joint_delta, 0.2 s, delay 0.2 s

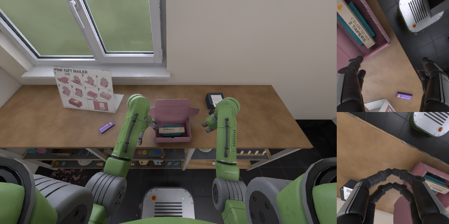R joints 7 -31 68 78 49 -131 -75, 466 -238 942, 20 0 -98, -43 90 -9, 0, tips 19 -8 146, 18 4 146, -18 5 146, -18 -8 146. L joints -12 -39 93 51 45 -130 27, 440 128 944, 4 3 -100, -84 54 -2, 126, tips 19 73 147, 18 -74 146, -18 -74 147, -18 74 147. Torso joints 762. Base. Head 0 54. Camera 106 0 1599, 58 0 -81, 0 -100 0

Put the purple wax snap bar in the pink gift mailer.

R499501500499499500500501t500503500i500497499m500497499r500504499 L649669414431503491274499t500501500i500500500m500500500r500500500 B500500500
